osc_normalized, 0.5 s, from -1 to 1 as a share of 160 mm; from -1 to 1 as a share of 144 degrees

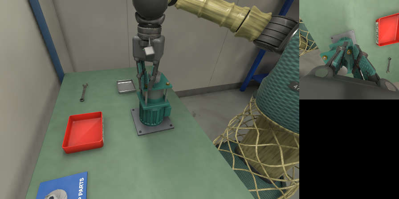R 687 -224 984, 0 0 -100, 75 -66 0, 16. Camera 869 151 1234, -37 -70 -61, -90 43 5

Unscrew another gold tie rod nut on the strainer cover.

[-0.003, -0.001, 0.005, 0.000, 0.000, -0.185, 0.71]
